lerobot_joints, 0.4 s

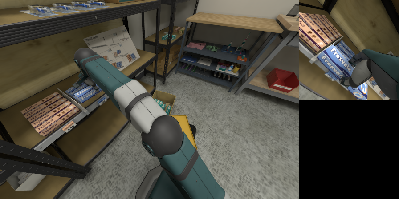R joints -81 42 44 55 -12, 165 717 753, 13 3 -99, -1 100 3, 41, tips 16 18 124, 21 74 125, 4 75 125. Torso joints 179. Base. Head 35 49. Camera 4 219 1128, 54 38 -75, 58 -81 0
{"j1.pos": -81.1, "j2.pos": 41.7, "j3.pos": 43.6, "j4.pos": 55.2, "j5.pos": -11.9, "grip.pos": 43, "thumb_x.pos": 15.6, "thumb_y.pos": 18.5, "thumb_z.pos": 124.4, "index_x.pos": 20.9, "index_y.pos": 74.3, "index_z.pos": 125.4, "middle_x.pos": 4.1, "middle_y.pos": 74.6, "middle_z.pos": 125.2, "t1.pos": 179.3, "forward.pos": 0.0, "left.pos": 0.0, "turn_left.pos": 0.0, "pan.pos": 35.4, "tilt.pos": 48.6}

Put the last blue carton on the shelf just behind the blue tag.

{"j1.pos": -80.9, "j2.pos": 41.7, "j3.pos": 48.5, "j4.pos": 50.0, "j5.pos": -13.8, "grip.pos": 27, "thumb_x.pos": 16.2, "thumb_y.pos": 31.5, "thumb_z.pos": 122.3, "index_x.pos": 20.3, "index_y.pos": 65.9, "index_z.pos": 123.4, "middle_x.pos": 4.2, "middle_y.pos": 70.4, "middle_z.pos": 124.1, "t1.pos": 179.3, "forward.pos": -0.1, "left.pos": 0.0, "turn_left.pos": 0.0, "pan.pos": 35.4, "tilt.pos": 48.6}
